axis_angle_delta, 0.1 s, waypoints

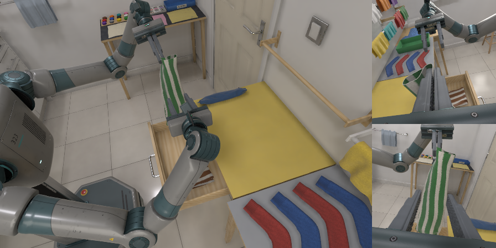R 664 -57 1136, -1 97 -25, 100 1 0, 51. L 656 138 1186, 8 -91 -40, -99 -3 -12, 3. Base. Camera 582 -583 1641, 12 63 -77, 95 -29 -9

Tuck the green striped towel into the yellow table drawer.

right position: 0.0 0.0 0.2; rotation: -0.97 0.05 0.24 1.4
left position: 0.1 0.0 -0.5; rotation: 0.11 -0.63 -0.77 3.7; gripper: 0.0
base: 0.0 0.0 0.0
